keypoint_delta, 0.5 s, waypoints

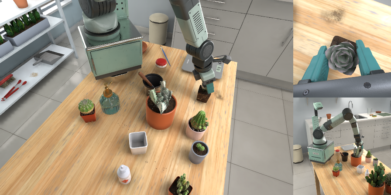R 280 567 569, 39 92 6, 15 0 -99, 50. Camera 664, 1 75 66, 100 -1 0

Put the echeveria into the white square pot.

R488337454513500479488500486
